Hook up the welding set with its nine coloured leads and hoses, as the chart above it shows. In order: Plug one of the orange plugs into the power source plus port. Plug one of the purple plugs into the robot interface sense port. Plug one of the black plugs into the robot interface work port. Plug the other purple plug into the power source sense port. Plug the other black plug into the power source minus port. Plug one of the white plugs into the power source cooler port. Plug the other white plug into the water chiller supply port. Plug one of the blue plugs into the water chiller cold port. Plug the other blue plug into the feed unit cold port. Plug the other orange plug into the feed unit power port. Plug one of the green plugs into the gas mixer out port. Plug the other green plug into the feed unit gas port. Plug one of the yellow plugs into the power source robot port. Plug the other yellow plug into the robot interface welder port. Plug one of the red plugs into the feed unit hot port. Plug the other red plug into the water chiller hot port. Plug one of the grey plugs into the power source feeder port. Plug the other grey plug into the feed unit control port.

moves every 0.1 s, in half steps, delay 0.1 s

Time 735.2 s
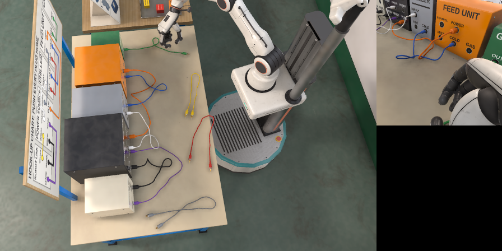C568 R489904548527588462418500443012t524543654i525591657m509562605r486557594l470555585e557790533

R522512494500440500500
R520512494498440500500
R522516492498438500500
R520516492498442500500
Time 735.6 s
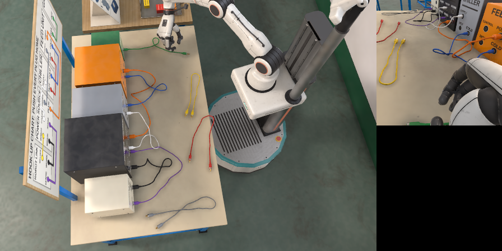C568 R494906548539588475446500416012t524543654i525591657m509562605r486557594l470555585e549802533

R518518491498448498500
R514516493500456500500
R510514492500466500500
R505508493500482500500
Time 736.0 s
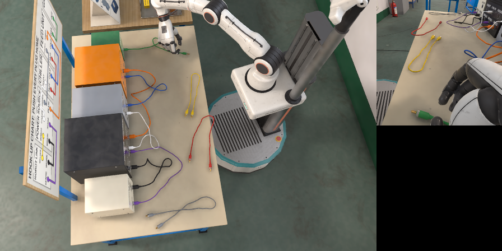C568 R498911548546588493485500401012t524543654i525591657m509562605r486557594l470555585e543810529

hold
R502498498
R502496498498500500500
hold
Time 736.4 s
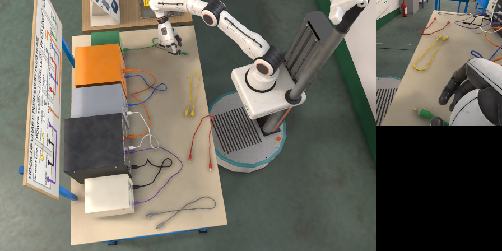C568 R499912547547588496490500400012t524543654i525591657m509562605r486557594l470555585e541811528

hold
R522522492
R537542487502502500500
R535542487
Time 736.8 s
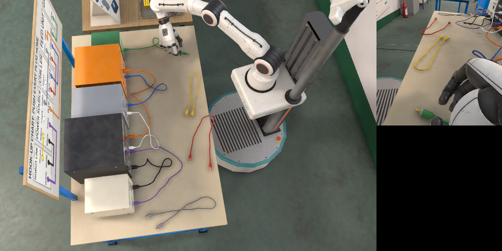C568 R502915546547588495490500400012t524543654i525591657m509562605r486557594l470555585e541811528

R520526494
R509514496
hold
R502498498
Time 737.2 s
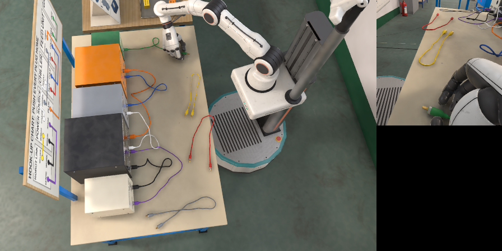C568 R505921545547588495490500401012t524543654i525591657m509562605r486557594l470555585e542810529

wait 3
R502500498
R502504500
R504508501500502500500
R504508501
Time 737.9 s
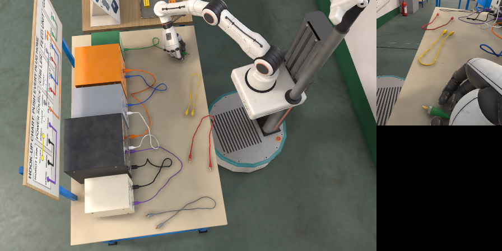C568 R505921545547588495490500401012t524543654i525591657m509562605r486557594l470555585e542810529

R502506498
R502498498
Rt500500501
hold
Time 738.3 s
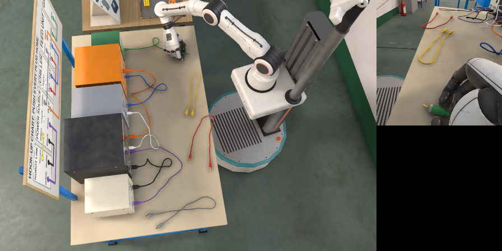C568 R505922545547588495489500401012t524543654i525591656m509562605r486557594l470555585e542811529

R500498498
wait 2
R500496498499498494500t500501500i500499500
R500494500498496487500t500505500i501495500
hold
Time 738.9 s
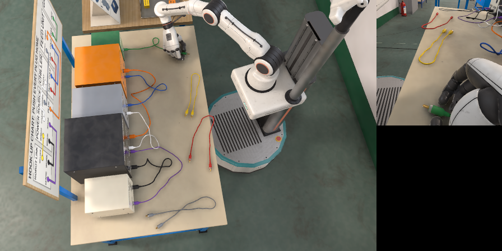C568 R505922545548587495489500401012t525543655i525591657m509562605r486557594l470555585e542812529

Ri501495500
Rt500502500i500496500
R502498498t500502500i500495500
Rt500503500i500495500
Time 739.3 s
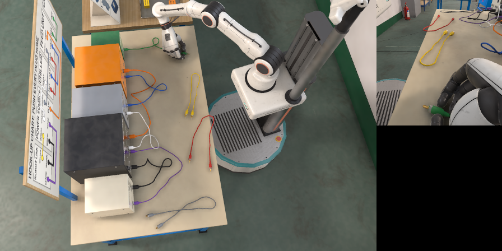C568 R505921545552585495490500400004t525548655i526585657m509562605r486557594l470555585e541815529

Rt500503500i501495500
Rt500504500i501495500
R502496498t500502499i500498499
R502492498t501508495i501493495m500500497r500501497l500501497
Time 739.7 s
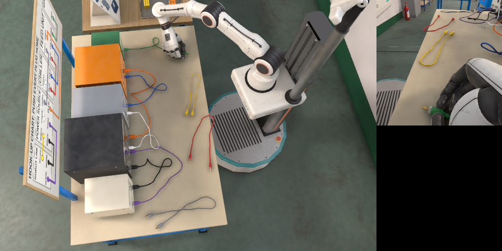C568 R505921545552585495490500400000t525550655i526580657m509562605r486557594l470555585e541815529

R502488498t501513493i502487492m500499495r500500496l501500496
R502478500t502515492i503485491r500500496l501501496
R502468500t501512495i502488494m500500495r500500496l501501496
R502462498t501507497i501492497m500500495r500500496
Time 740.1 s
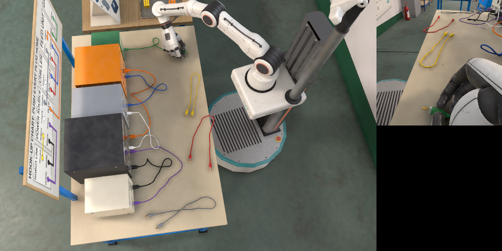C568 R505919545552585495491500400000t524551654i526580656m509561601r486557590l470556581e541813529

R502462498i501493497r500501496l501501497
R502474498m500500496r500501496l500501497
R502490498m500500496r500501496l500501497
Rm500500496r500501496l500501497
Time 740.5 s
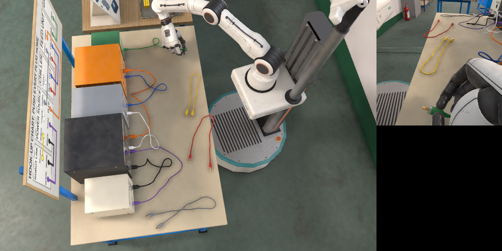C568 R505912545551586495490500400000t524551655i526579657m510561595r486558585l470558577e542808528

Rm500501496r499501496l500501497
R502498498500500498500r499501497
Rm500502498r499502498l500501498
R498488498500506500500t502508496i502492495
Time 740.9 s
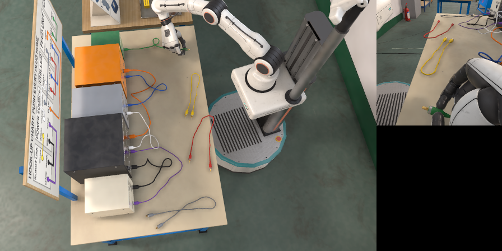C568 R505912545552585495491500400000t524551655i526579657m510562590r486558581l469559573e542808528

R495470497500516502500i502491495r500502499
R486456497500532502500r500502499
R481450494500548500500t501510496
R475450491500558500500
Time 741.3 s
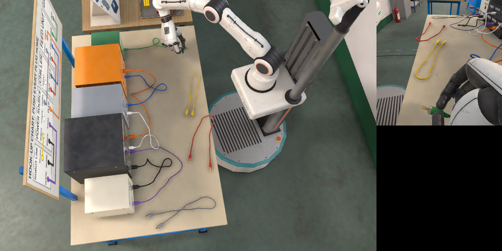C568 R503907545551585489478500402000t525551655i526579657m510564589r486561579l469560572e544804529

R472454488500560502500t501512495i502489494
R470460488502560502500t502514493i502487492
R468464487502560502500t503516492i503485491
R468468486502560502500t503518491i504483490
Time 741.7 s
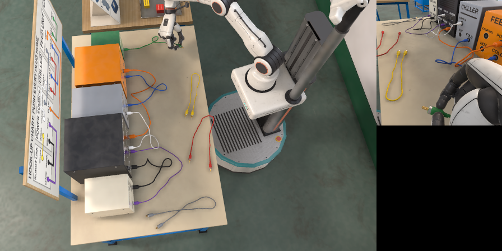C568 R496897542541586469439501421000t524551655i526579657m510564589r486561579l469560572e552792530

R466472485502562502500t503519490i504481489
R467478483502560502500i502481488
R465482481502560502500
R465484481504560503500
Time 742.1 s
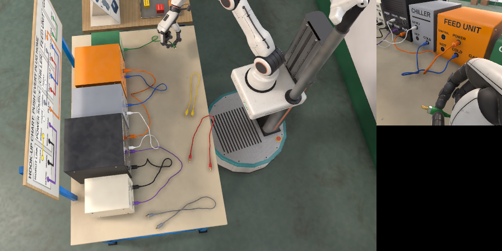C568 R489892539526586456413501451000t525551655i528579657m510564589r486561579l469560572e560780526

R463488478504562503500
R463494478504560503500
R462498476504560501500
R462502476504560501500
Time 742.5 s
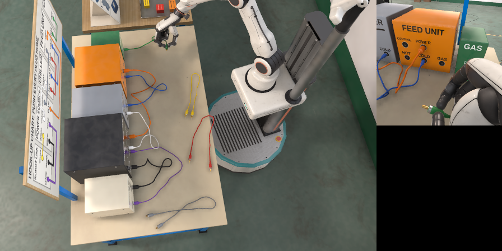C568 R478889534501586450400500500000t524551655i526579657m510564589r486561579l469560572e567768518

R460506476504562501500
R462510476504558501500
R468510477504550501500
R469512480504544499500
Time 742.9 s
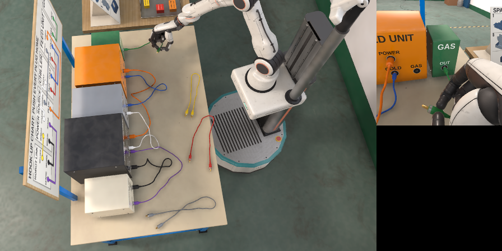C568 R468890530479587455410500543000t524551655i526579657m510564589r486561579l469560572e569761507

R473512482504538499500
R478512486504532501500
R482510488502526500500
R484508489502522498500
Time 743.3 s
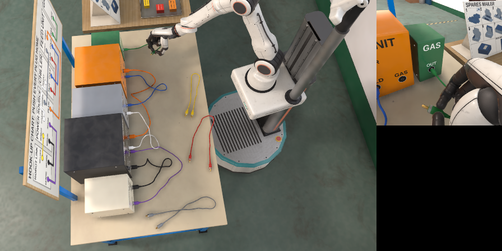C568 R461893527467587464426500567000t524551655i526579657m510564589r486561579l469560572e567760500

R484506491502520500500
R485508491502520500500
R485508491502518500500
R485508491502518498500
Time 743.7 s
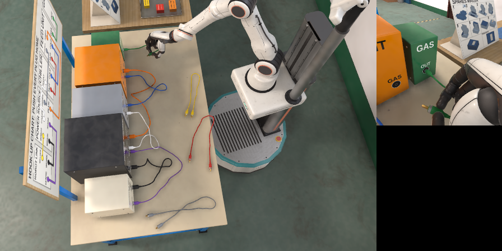C568 R458895526463587469437501578000t524551655i526579657m510564589r486561579l469560572e564760497

R487508493502518498500
R487510493502518500500
R485512493502520500500
R484512491502520498500
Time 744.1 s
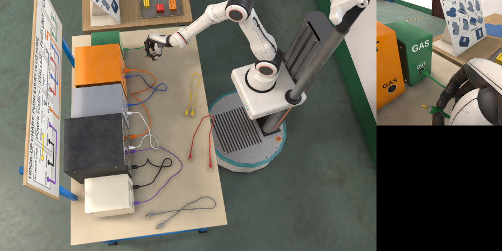C568 R454897524459588474448501585000t525551655i526579657m510564589r486561579l469560572e561762494

R480514490502522498500
R478516489502526500500
R474522487502528500500
R469524484502530498500
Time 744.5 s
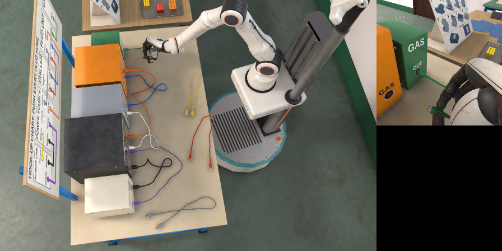C568 R449901522456588482463500593000t525551655i526579657m510564589r486561579l469560572e555765490

R459530482502532498500
R453534480500528498500
R452532484500518498500
R457522489
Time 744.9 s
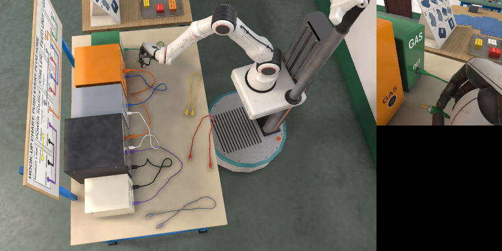C568 R440907519454588492483501599000t525552655i526579657m510564589r486561579l469560572e545774485

R479510494
hold
R502496500i504482489m500501499
Rt503514493i503486491
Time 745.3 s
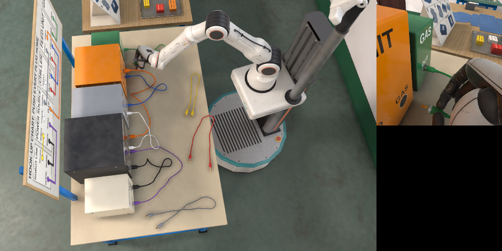C568 R434911518454589493486500599000t525552655i526579657m510564589r486561579l469560572e540779483

R496496501500500498500t502510496i502490494m500501498r499501498l500500499
R476494495502498488500t502508496i502491495r500501499
R461494490504498482500
R464498489503498486500t502509496m500499501l501500501
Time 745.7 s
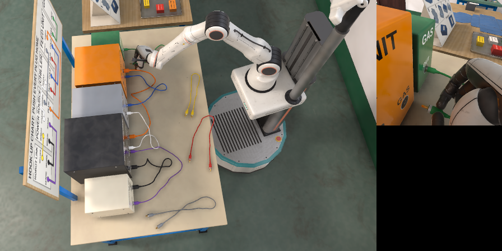C568 R432910518457590494486500599000t525551655i526579657m510565588r485562578l468560571e539780483

R473498493t502512495i502489494r499500501
R480496496t502514494i502487492
R486496497t502512494i502488493
Rt502508496i502491495r500500499
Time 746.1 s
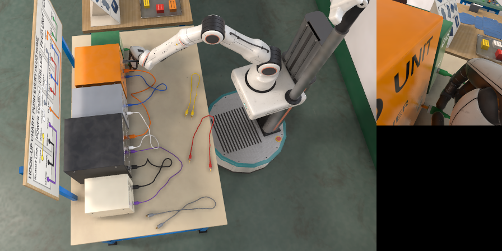C568 R425911517463593495485500599000t525551655i526579657m510564588r485562579l469560572e536785482

hold
R500496500
hold
hold
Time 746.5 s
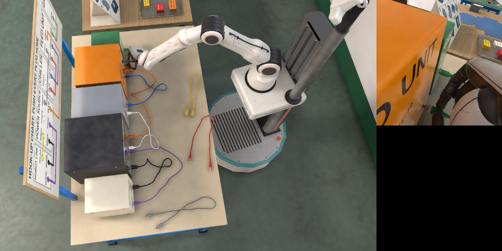C568 R424910516463593495485500599000t525551655i526579657m510564588r485562579l469560572e535785482

R496496497
R493496495
R489496494t502511495i502490494
R487496493t502513495i502488493
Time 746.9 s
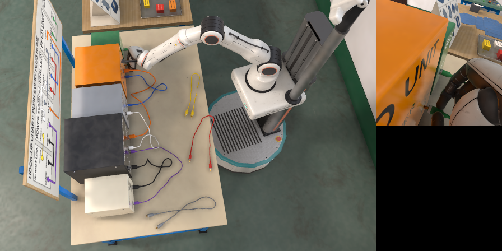C568 R423910516463593495485500599000t525551655i526579657m510564588r485562579l469560572e535786482

R489496494t503514493i503486491
R487496493t503516492i503484490
R485496493500500502500t504518491i504482489
R483496493t504519491i504481489
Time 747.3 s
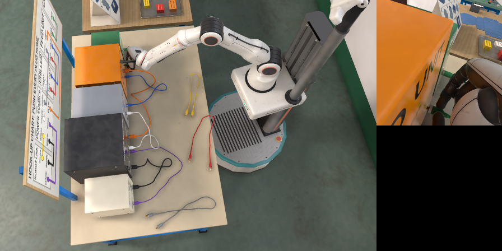C568 R422910516463593495485500599000t524551654i526579657m510564588r485562579l469560572e534787482

Ri504481488
hold
hold
R493494495500500500500t503513494i502486492
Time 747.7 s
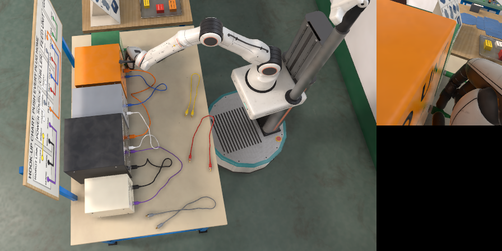C568 R421910516463593495486500599000t524552654i526580657m510564588r485562579l469560572e534788482

R497494495t501504498i500496498
Rt500499500i500501500l500500501
R499496496t500498500i500501500l500500501
Rt500497500i500502500l501500500
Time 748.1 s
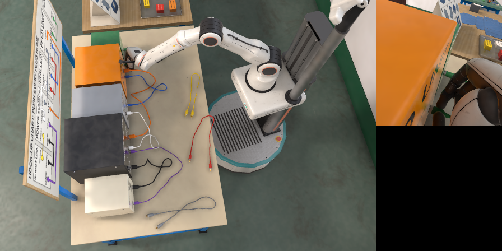C568 R421910516463593495486500599000t523552654i526580657m510564588r485562579l469560572e534788481

R504496499t500497500i500502499l501500500
R508488500t501494500i500507499m500499503r500499502l501499502
R514482503500500502500t501493500i499510499m500499508r500498506l500498503
R535474509498500512500i499507500m499500510r501495507l501497508
